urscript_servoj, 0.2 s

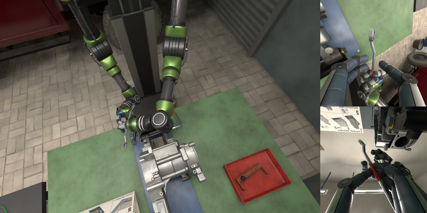R joints -20 -8 54 -129 -91 64, 465 -209 941, 88 6 48, 1 99 -15, 0, tips 0 -5 142, 12 7 145, -12 0 142. L joints -29 31 57 71 -84 87, 512 -215 957, -18 -48 -86, -38 -77 51, 23, tips 0 20 145, 12 -20 146, -12 -19 146. Torso joints 725. Base. Camera 784 -101 1682, -43 10 -90, 32 95 -5
servoj([-0.3472, -0.1446, 0.9384, -2.2491, -1.5962, 1.1136]) # right
rq_move(255) # right
set_thumb([0.000, -0.005, 0.142]) # right
set_index([0.012, 0.007, 0.145]) # right
set_middle([-0.012, 0.000, 0.142]) # right
servoj([-0.5023, 0.5412, 0.9879, 1.2408, -1.4707, 1.5126]) # left
rq_move(209) # left
set_thumb([0.000, 0.020, 0.145]) # left
set_index([0.012, -0.020, 0.146]) # left
set_middle([-0.012, -0.019, 0.146]) # left
set_torso([0.725])
set_base([0.000, 0.000, 0.0000])

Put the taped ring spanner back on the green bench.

servoj([-0.3475, -0.1457, 0.9403, -2.2490, -1.5963, 1.1134]) # right
set_thumb([0.000, 0.011, 0.135]) # right
set_index([0.012, -0.018, 0.130]) # right
set_middle([-0.012, -0.013, 0.134]) # right
servoj([-0.4948, 0.5666, 0.8726, 1.3127, -1.4583, 1.4194]) # left
rq_move(203) # left
set_thumb([0.000, 0.022, 0.146]) # left
set_index([0.012, -0.021, 0.146]) # left
set_middle([-0.012, -0.021, 0.146]) # left
set_base([0.000, 0.000, 0.0001])
